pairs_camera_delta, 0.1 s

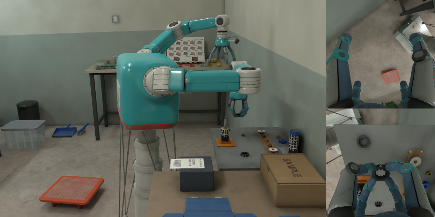R 352 25 1626, 4 96 27, 67 18 -72, 29, tips 0 -21 123, 21 0 122, 0 21 123, -21 0 123. L 334 -276 1962, 4 96 27, 19 26 -95, 126, tips 0 73 123, 73 0 123, 0 -73 123, -73 0 123. Base. Camera 583, -4 -96 -28

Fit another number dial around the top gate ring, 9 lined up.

R: position x=-31 y=-27 z=-51 rotation rx=-0.3 ry=-6.7 rz=-1.9 grip=-15 thumb thumb_x=+0 thumb_y=+8 thumb_z=-3 index index_x=-11 index_y=+0 index_z=-5 middle middle_x=+0 middle_y=-13 middle_z=-5 ring ring_x=+11 ring_y=+0 ring_z=-4 | L: position x=+0 y=+0 z=+0 | base forward=+0 left=+0 turn_left=+0.0
